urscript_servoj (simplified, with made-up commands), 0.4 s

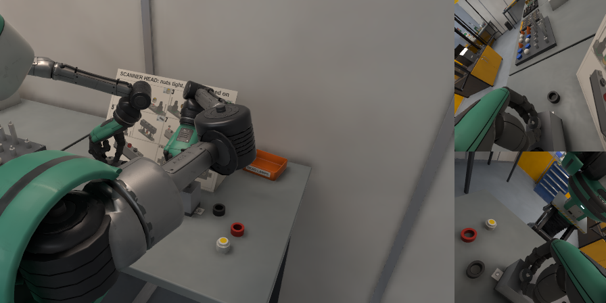R joints 103 18 -104 59 123 -111 -142, 507 -125 97, 0 1 -100, -100 -7 0, 16, tips 13 30 124, 25 61 126, 6 61 125, -10 43 56, -22 42 51. L joints 114 13 -118 77 105 -107 169, 505 117 96, -1 -1 -100, 38 -92 0, 16, tips 17 -31 124, 24 -63 126, 5 -60 125, -10 -43 56, -22 -42 51. Torso joints 224. Base. Camera -135 -461 598, 82 29 -50, 37 -93 5
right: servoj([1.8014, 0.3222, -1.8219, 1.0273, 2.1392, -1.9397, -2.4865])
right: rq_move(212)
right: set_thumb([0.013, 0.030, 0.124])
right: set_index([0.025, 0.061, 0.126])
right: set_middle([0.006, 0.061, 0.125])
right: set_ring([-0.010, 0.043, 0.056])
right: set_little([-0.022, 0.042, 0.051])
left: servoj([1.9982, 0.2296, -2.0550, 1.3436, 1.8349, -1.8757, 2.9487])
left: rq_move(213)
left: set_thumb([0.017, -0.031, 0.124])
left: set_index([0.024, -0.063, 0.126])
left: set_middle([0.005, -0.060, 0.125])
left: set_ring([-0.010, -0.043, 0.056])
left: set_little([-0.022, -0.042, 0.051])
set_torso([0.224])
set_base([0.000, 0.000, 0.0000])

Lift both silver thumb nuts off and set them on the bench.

right: servoj([1.8065, 0.3066, -1.8217, 1.0259, 2.1145, -1.9689, -2.5321])
right: rq_move(252)
right: set_thumb([0.018, 0.047, 0.119])
right: set_index([0.022, 0.047, 0.121])
right: set_middle([0.006, 0.054, 0.123])
right: set_ring([-0.011, 0.043, 0.056])
right: set_little([-0.021, 0.041, 0.051])
left: servoj([1.9898, 0.2222, -2.0445, 1.3057, 1.8649, -1.8973, 2.9921])
left: rq_move(253)
left: set_thumb([0.018, -0.050, 0.118])
left: set_index([0.022, -0.048, 0.121])
left: set_middle([0.005, -0.052, 0.121])
left: set_ring([-0.010, -0.044, 0.055])
left: set_little([-0.021, -0.042, 0.051])
set_base([0.000, 0.000, 0.0001])
